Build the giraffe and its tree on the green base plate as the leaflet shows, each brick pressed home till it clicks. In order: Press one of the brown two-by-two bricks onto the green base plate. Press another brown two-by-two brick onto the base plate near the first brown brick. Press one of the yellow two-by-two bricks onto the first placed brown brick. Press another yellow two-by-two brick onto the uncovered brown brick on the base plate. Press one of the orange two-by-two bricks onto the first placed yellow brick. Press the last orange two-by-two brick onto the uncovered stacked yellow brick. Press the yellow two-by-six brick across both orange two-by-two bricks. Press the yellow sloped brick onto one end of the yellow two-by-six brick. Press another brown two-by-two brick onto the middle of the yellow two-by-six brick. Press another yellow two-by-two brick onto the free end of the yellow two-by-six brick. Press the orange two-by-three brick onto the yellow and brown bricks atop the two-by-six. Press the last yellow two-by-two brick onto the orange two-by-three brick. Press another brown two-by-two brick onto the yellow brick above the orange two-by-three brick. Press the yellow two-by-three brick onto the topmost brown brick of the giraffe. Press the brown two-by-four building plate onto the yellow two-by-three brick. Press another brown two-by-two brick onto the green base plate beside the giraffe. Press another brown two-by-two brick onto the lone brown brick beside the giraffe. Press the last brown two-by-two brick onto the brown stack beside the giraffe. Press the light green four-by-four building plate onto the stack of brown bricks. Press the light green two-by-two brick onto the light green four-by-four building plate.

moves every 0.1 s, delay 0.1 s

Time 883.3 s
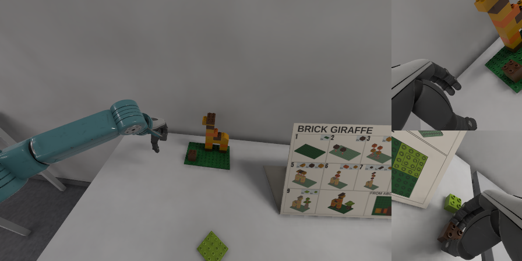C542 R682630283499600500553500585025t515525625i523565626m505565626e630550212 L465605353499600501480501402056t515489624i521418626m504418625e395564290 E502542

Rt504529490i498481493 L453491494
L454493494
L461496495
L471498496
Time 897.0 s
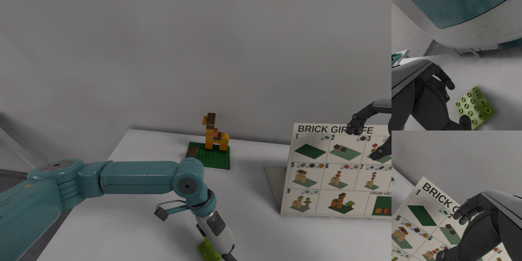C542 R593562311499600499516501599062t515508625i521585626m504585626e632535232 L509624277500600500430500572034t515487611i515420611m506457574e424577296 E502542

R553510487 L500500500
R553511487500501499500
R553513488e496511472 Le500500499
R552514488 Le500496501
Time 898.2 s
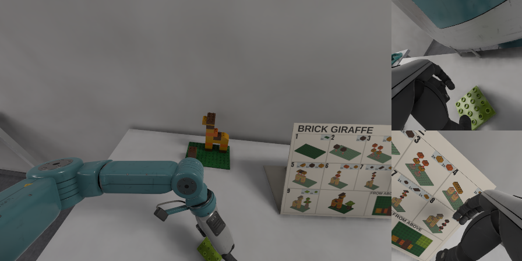C542 R658583297499600499519501598062t515508625i521585626m504585626e630543207 L509624277500600500430500571034t515487611i515420611m506457574e423576296 E502542

R540537500
R536541502
R531546504500501500500
R526546506
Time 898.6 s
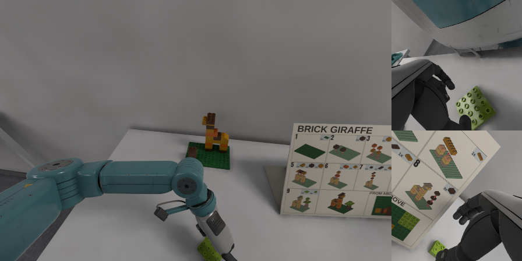C542 R677601297499600499519501598062t515508625i521585626m504585626e631543216 L509624277500600500430500571034t515487611i515420611m506457574e423577296 E502542

R520539507501501499500
R514530506
R507517504
hold
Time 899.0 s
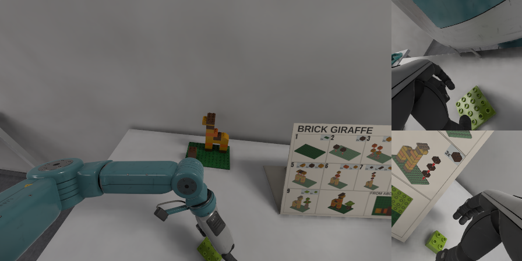C542 R684615299499600500520500598062t515508625i521585626m504585626e632542231 L509624277500600500430500571034t515487611i515420611m506457574e423577296 E502542

hold
R499500500
hold
L500507500
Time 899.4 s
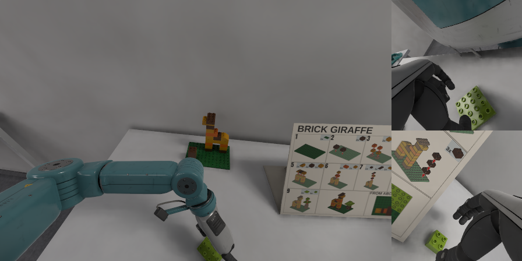C542 R685617299500600500520500598062t515508625i521585626m504585626e632543233 L509624277500600500430500571034t515487611i515420611m506457574e423577296 E502542

L499518499
L499523499
L500520500
L500514500
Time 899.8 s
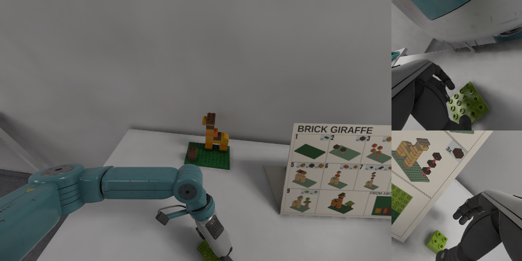C542 R685617299499600500520500598062t515508625i521585626m504585626e632543233 L509631276500600500430500571034t515487611i515420611m506457574e423579294 E502542

L500508500
L500504500
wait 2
Lt501495496i501505497
hold
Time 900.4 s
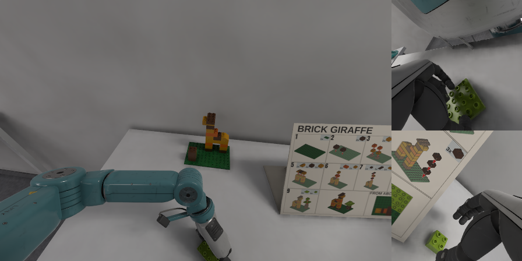C542 R685617299499600500520500598062t515508625i521585626m504585626e632543233 L509633277500600500430500571034t515487610i516420611m506457574e424581293 E502542

Lt501496497
Lt500498500i500502500
Lt499497500i500504499m500500498
Lt500495499i501506498m500500497
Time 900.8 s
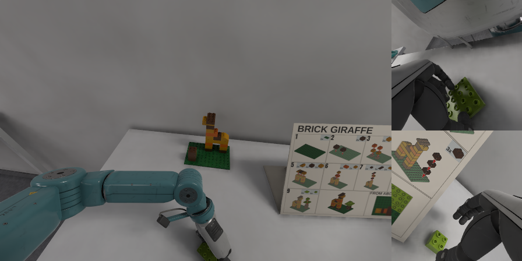C542 R685617299499600500520500598062t515508625i521585626m504585626e632543233 L509634276500600500430500571029t516484607i516422608m506457574e424581293 E502542

Lt500494498m500500497
Lt500493498i501507497m500500497
hold
Lt500493498i501509497m500500498
Lt500492498m500500498
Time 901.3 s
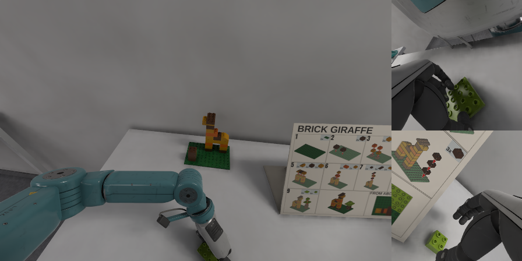C542 R685617299499600500520500598062t515508625i521585626m504585626e632543233 L509634276500600500430500571029t516483607i516422608m506456570e423581293 E502542

Li501510497
Lt500491498m500500498
Li502511497
Lt501490497m500499498
Lt501489497i502512496
L500498500i502513496
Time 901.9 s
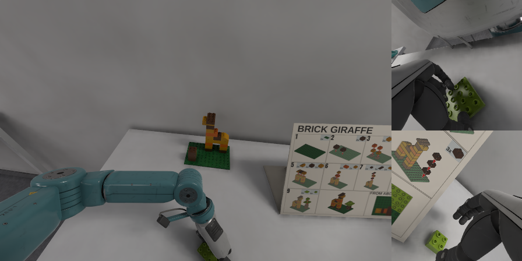C542 R685617299499600500520500598062t515508625i521585626m504585626e632543233 L509634276500600500430500571029t516483608i516422608m506456566e423581293 E502542

L500497500t500488497m500500499
L500494500t500487496i502514495m500500498
L500490500
L500483500t500485495i502515495
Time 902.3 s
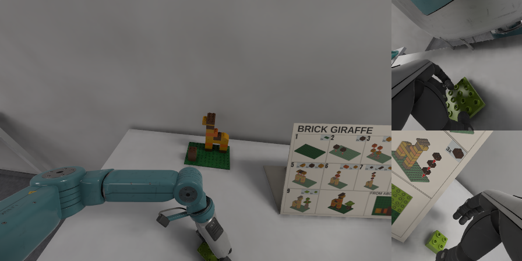C542 R685617299499600500520500598062t515508625i521585626m504585626e632543233 L509632276500600500430500571029t516483608i516422608m506455565e423581293 E502542

L499478503500499500500
L497479514500496500500t500485495i503517495m500500499
L495483528500493500500
L493485541500491500500
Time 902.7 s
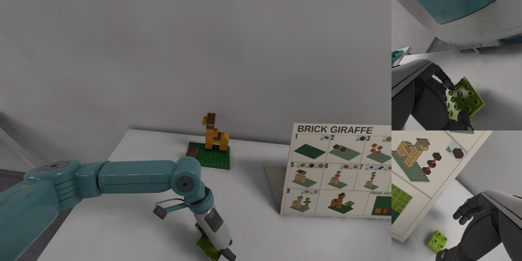C542 R685617299499600500520500598062t515508625i521585626m504585626e632543233 L508624280500600500427500569029t516482608i516421608m506455564e422577295 E502542

L491485548500489500500e491484506
L490486551500488500500e492483506
L490487551500488500500
L490488551500488500500
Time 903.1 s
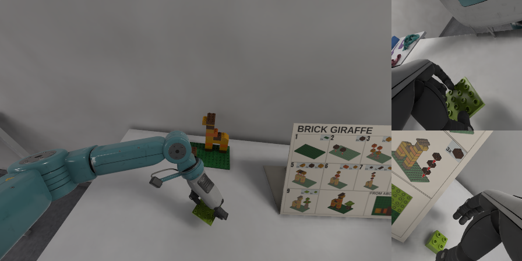C542 R685617299499600500520500598062t515508625i521585626m504585626e632543233 L504618300500600500417500556029t516482608i516421608m506455563e418571298 E502542

L491488552500488500500
L490490552500488501500
L490491552501488501500
L490492552501488500500
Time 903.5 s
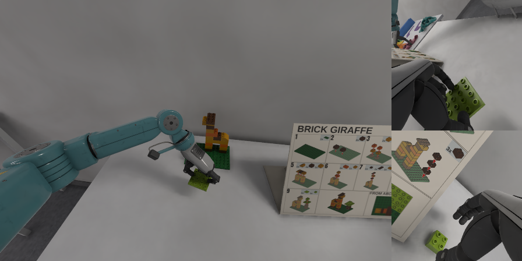C542 R685617299499600500520500598062t515508625i521585626m504585626e632543233 L501614320500600499410500543029t516482608i516421608m506455563e419567299 E502542

L491493553501488500500
L491495553500488500500e518487508
L490497551501489500500e521487508
L492499543501491500500e522488506
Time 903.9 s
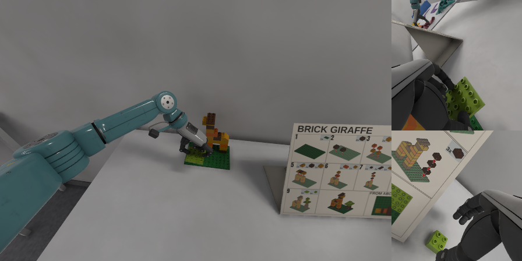C542 R685617299500600500520500598062t515508625i521585626m504585626e632543233 L497611342500600499404500526029t516482608i516421608m506455563e425563302 E502542

L494500532501493501500
L497500518501496501500
L499500507501498500500
hold
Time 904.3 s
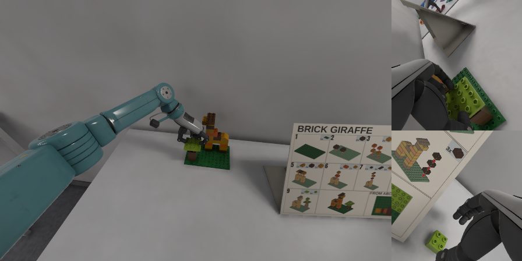C542 R685617299499600500520500598062t515508625i521585626m504585626e632543233 L495610356500600500401500516029t516482608i516421608m506455563e433558304 E502542

hold
hold
L498508500500502500500
L497514501500503500500
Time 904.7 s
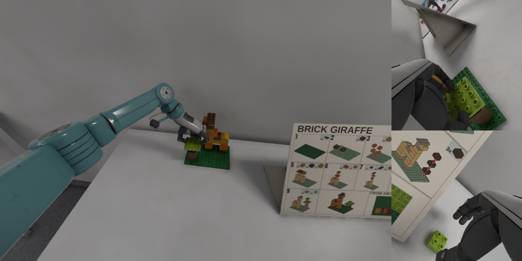C542 R685617299499600500520500598062t515508625i521585626m504585626e632543233 L495611356500600500401500516029t516482608i516421608m506455563e433559304 E502542

L498515501
L500510501
L500507500
L500506500
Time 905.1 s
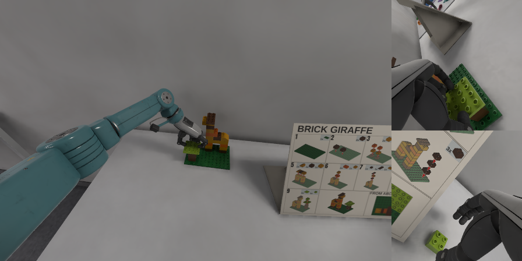C542 R685617299499600500520500598062t515508625i521585626m504585626e632543233 L494616357500600500402500518029t516482608i516421608m506455563e436561304 E502542

L499507500
L499508499
L498510499
L497512499
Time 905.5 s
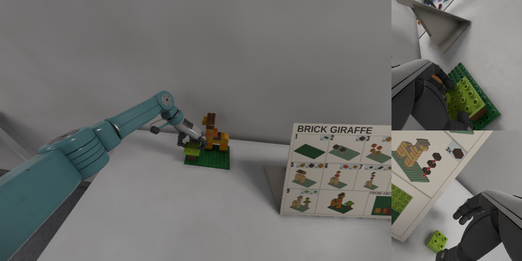C542 R685617299499600500520500598062t515508625i521585626m504585626e632543233 L494618357500600501402500518029t516482608i516421608m506455563e436562304 E502542

Lt502485495i503518494m500499499
L498510499
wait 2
L499504499t500492498i501510498
L500499500t499500500i500501500
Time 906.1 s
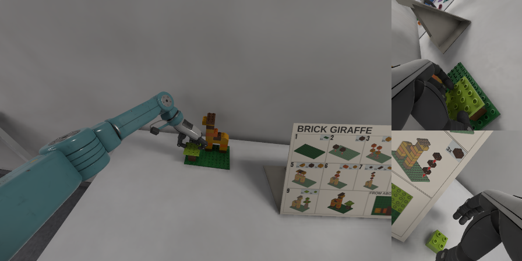C542 R685617299499600500520500598062t515508625i521585626m504585626e632543233 L494618357501600501402501518029t516482607i516421608m506454562e436562304 E502542

L500496500t500501500i500499502
L500493500500500500500t500502500i500498503
L500490500t500503502i500497505
L500488500t499507508i499494509m500501504
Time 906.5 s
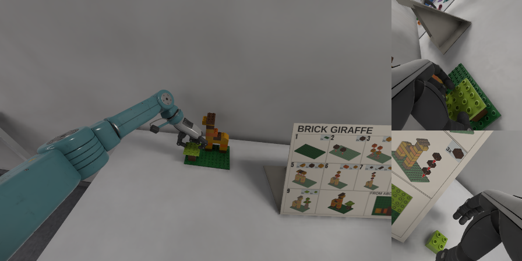C542 R685617299499600500520500598062t515508625i521585626m504585626e632543233 L494616357500600500402500519032t516484607i516419610m506454562e436561304 E502542

L500484501t500508512i500493510m500501506
L497480500i500496507
L486480498t500503505m500500506
L471481496m500500505
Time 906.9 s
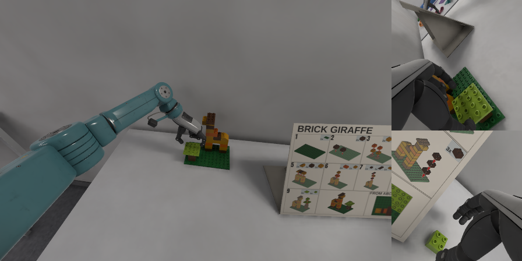C542 R685617299499600500520500598062t515508625i521585626m504585626e632543233 L493609356500600500402500519043t515492619i515412621m506456568e434559304 E502542

L457482495m500501505e458494495
L450481493t500501500e454492492
L447482493e456493489
L446484493t500501500e460494487
